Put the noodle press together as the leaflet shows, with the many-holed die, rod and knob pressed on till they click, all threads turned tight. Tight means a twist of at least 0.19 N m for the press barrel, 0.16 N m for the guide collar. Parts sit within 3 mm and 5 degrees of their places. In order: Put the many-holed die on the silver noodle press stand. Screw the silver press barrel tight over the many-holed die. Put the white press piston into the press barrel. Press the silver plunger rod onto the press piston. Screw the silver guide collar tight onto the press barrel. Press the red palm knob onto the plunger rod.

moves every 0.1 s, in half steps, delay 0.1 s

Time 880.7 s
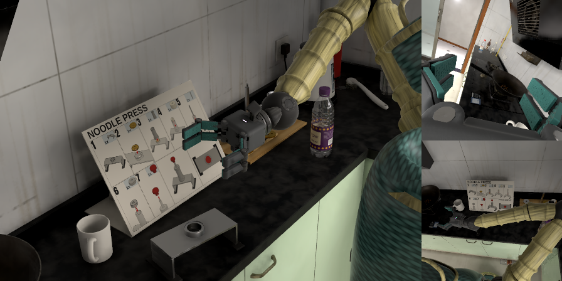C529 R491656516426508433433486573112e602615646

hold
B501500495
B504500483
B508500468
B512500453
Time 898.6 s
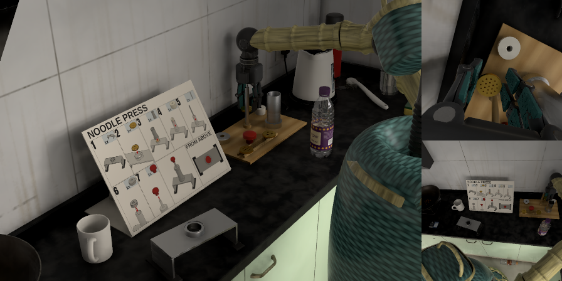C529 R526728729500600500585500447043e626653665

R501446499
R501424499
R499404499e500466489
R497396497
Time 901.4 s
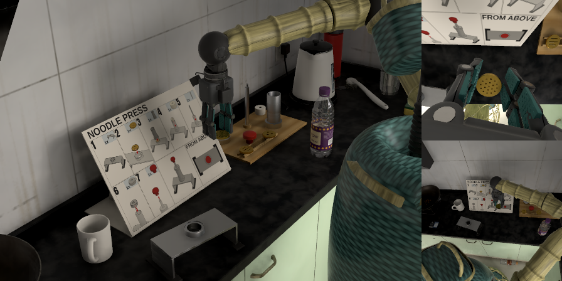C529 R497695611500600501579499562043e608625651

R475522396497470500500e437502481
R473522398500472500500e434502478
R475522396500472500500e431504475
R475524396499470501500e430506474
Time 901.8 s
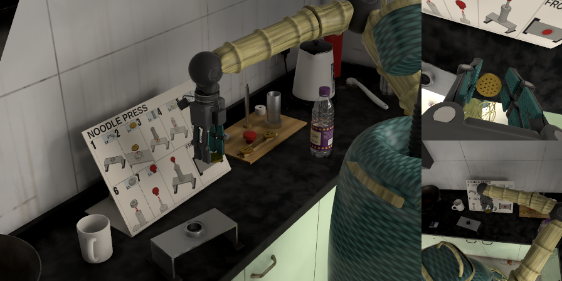C529 R491700588500600501563499578043e592625646

R473524398499470501500e427508471
R474522399499472501500e425508466
R476522398500472500500e424508462
R474522399500472500500e426510458
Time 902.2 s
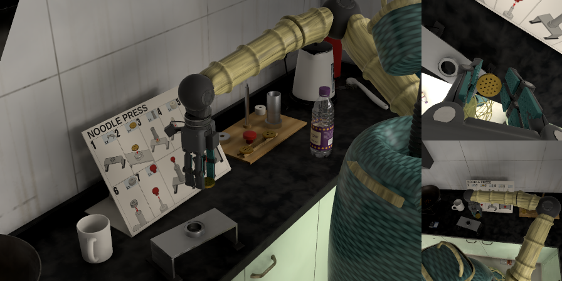C529 R485705566500600501544500590043e576627638

R476518406497472500500e431510458
R480514419497476500500e443510464
R487508443499484501500e459508473
R492504466499492501500e478504483
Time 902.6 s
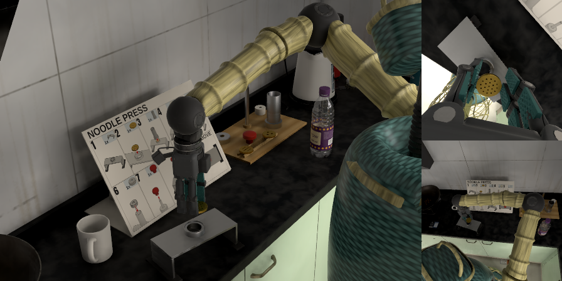C529 R481709546500600500526500597043e563628630

R496500484500496500500e490502493
hold
R500500500500500500500
hold
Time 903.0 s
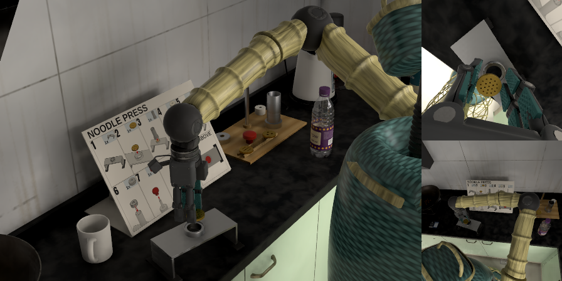C529 R480709543500600500523500597043e561629629

hold
R500498500
R499502501
R496508507
R494518511
R494530511
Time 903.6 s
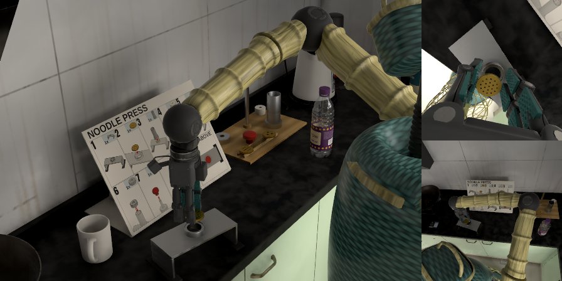C529 R479711545500600500523500597043e561630629

R494534508
R499528504
R500518500e496512504
R500512500
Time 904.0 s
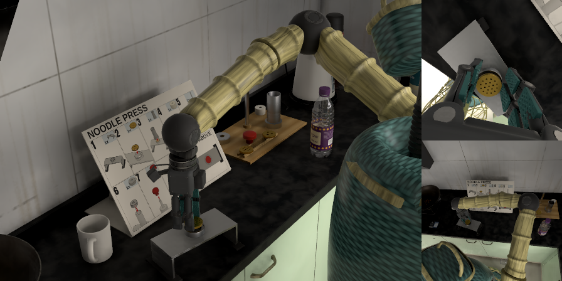C529 R478718546500600500523500597043e560633630

R500508500
hold
R500500500500500500511
R500500500
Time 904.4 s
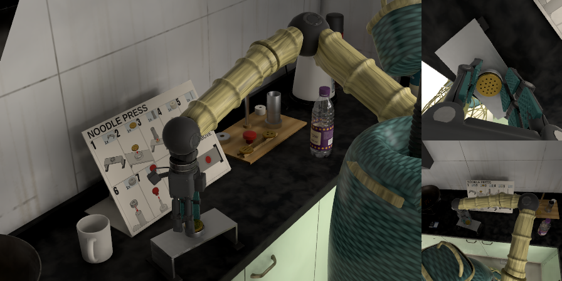C529 R478719546500600500523500597048e560633630

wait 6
R500500500
hold
hold
R500490500
R501476504
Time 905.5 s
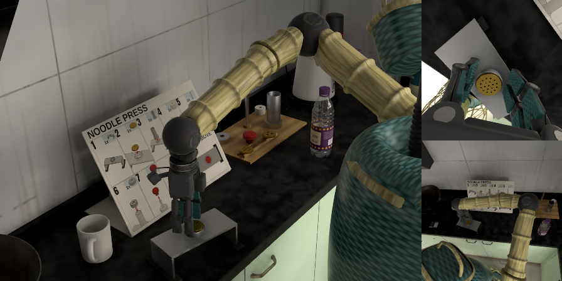C529 R478719546500600500523500597054e560633630

R508462520500504500500
R518456541500506500500e542486526
R527458568500508500500e562490540
R536468588500510500503e576492549
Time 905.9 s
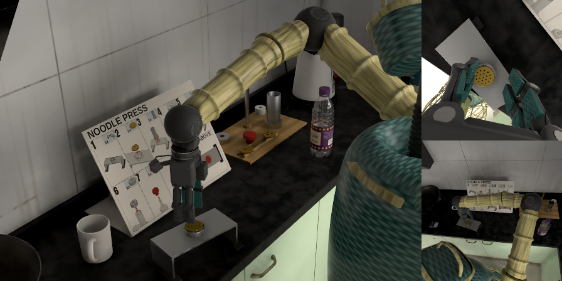C529 R481710552500600500526500597054e569630635

R538476594500510500500e581496549
R540482595500510500500e581500546
R540486595501510499500e580502542
R538488597501510499500e577504539
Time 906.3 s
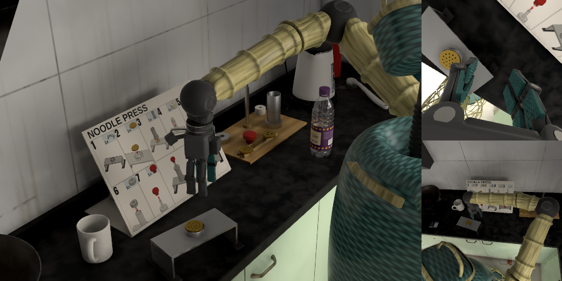C529 R490705574499600500534501594057e587630646

R538492597500510497500e579508538
R540492595499508499500e579508532
R540494595500508500500e579510529
R540494595503510500503e576512526
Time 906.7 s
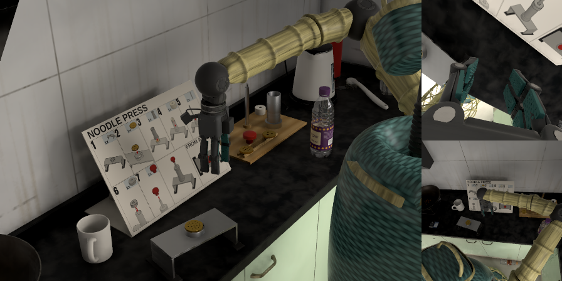C529 R498704595500600499540501592057e605632654

R538494597501510499503e572512522
R538496597501510499500e572512519
R538496594501510499500e570514518
R540496595501510499500e568516515
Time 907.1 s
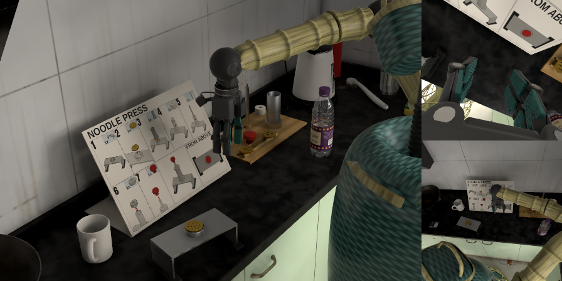C529 R507703617500600500547500588060e622635658

R538498597501510499500e562514512
R538500597500510500500e561516511
R537500595500510500500e558514508
R540500595503510500500e554516506
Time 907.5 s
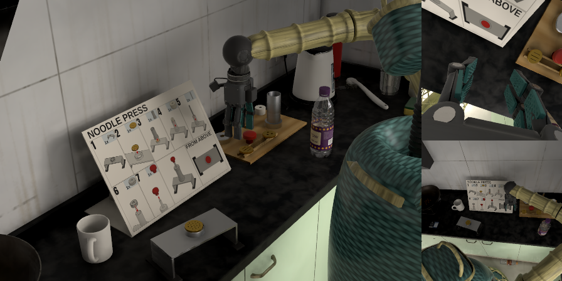C529 R516702638500600499554501584060e636639661

R540498595503510500500e549516505
R538500594501510499500e545514503
R537500595501510499500e540514503
R538500597501510499500e538514502
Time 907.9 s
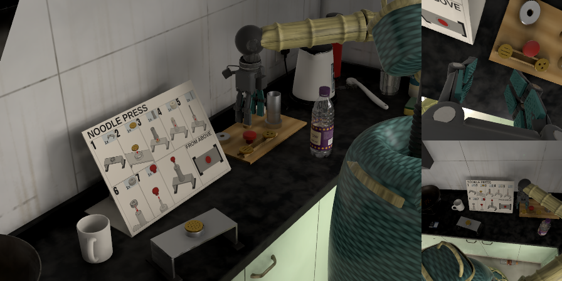C529 R525702660500600500560501580060e646643662

R538502597500508500500e535514502
R538502597500508500500e530514502
R538502597503510500500e524514502
R540502595503510500500e521514502
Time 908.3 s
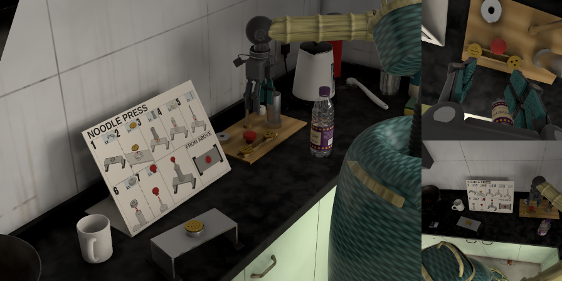C529 R534703682500600499565501576060e653646663

R538500594501510499500e517510500
R537500592501510499500e510510502
R533502585503508500500e507510502
R529502573503508500500e504506501
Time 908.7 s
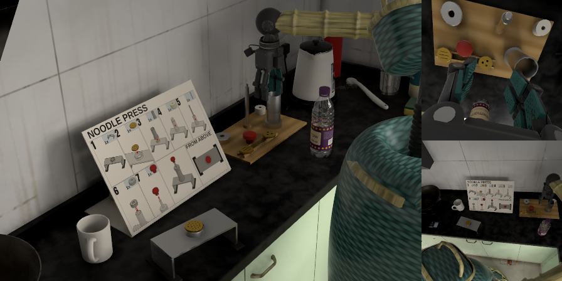C529 R542703703500600499571501570060e656649663

R519500551e501506501
R509498530
R503498511501502499500
hold
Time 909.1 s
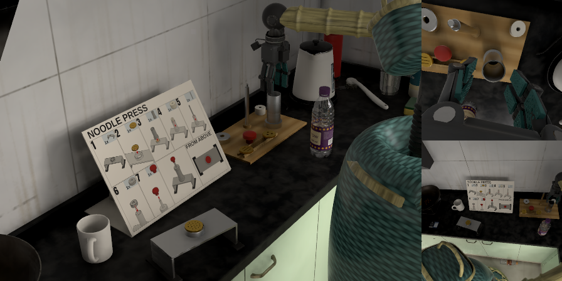C529 R547704713500600500573500568060e656649663

R499498499
hold
R499500499
R499506499
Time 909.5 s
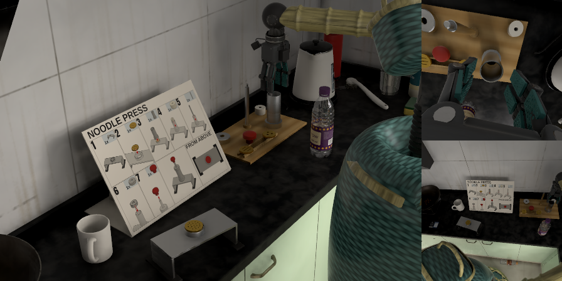C529 R547704713500600500574500568060e656649663

R499516499
R499532499
R501544499
R501546499
